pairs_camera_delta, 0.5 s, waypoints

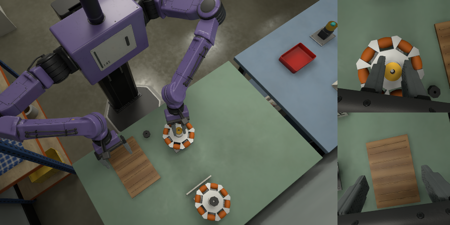R -205 183 950, 28 67 69, -83 53 -18, 94. L 46 82 1030, 13 75 65, -97 22 -5, 31. Base. Camera 1133, -3 -37 -93

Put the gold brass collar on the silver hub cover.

R: position x=+0 y=+0 z=+0 | L: position x=+0 y=+4 z=+12 grip=-13 | base forward=+0 left=+0 turn_left=+0.0
